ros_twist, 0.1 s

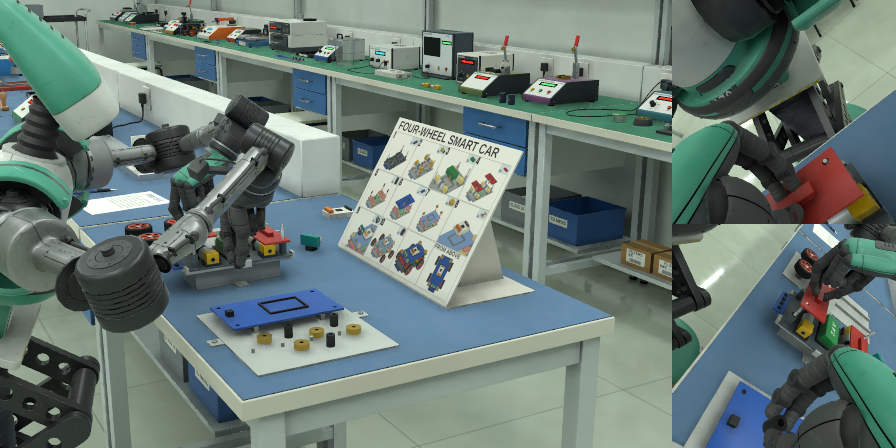R 431 -138 123, 0 0 -100, -26 97 0, 5, tips 16 35 124, 24 55 125, 6 53 126, -10 43 56, -22 42 51. L 366 109 118, -1 -1 -100, 97 24 -1, 7, tips 15 -36 124, 24 -59 125, 6 -57 126, -10 -43 56, -22 -41 51. Base. Camera 335 -1601 583, 17 95 -27, 98 -18 -1

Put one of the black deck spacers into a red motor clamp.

right_twist: {linear: {x: 0.000, y: 0.000, z: 0.000}, angular: {x: 0.00, y: 0.00, z: 0.00}}
right_gripper: {position: 0.000}
right_thumb: {thumb_x: 0.000, thumb_y: 0.000, thumb_z: 0.000}
right_index: {index_x: 0.000, index_y: 0.000, index_z: 0.000}
right_middle: {middle_x: 0.000, middle_y: 0.000, middle_z: 0.000}
right_ring: {ring_x: 0.000, ring_y: 0.000, ring_z: 0.000}
right_little: {little_x: 0.000, little_y: 0.000, little_z: 0.000}
left_twist: {linear: {x: 0.001, y: 0.000, z: -0.032}, angular: {x: 0.01, y: 0.04, z: 0.00}}
left_gripper: {position: 0.000}
left_thumb: {thumb_x: 0.000, thumb_y: 0.000, thumb_z: 0.000}
left_index: {index_x: 0.000, index_y: 0.000, index_z: 0.000}
left_middle: {middle_x: 0.000, middle_y: 0.000, middle_z: 0.000}
left_ring: {ring_x: 0.000, ring_y: 0.000, ring_z: 0.000}
left_little: {little_x: 0.000, little_y: 0.000, little_z: 0.000}
cmd_vel: {linear: {x: 0.000, y: 0.000}, angular: {z: 0.00}}
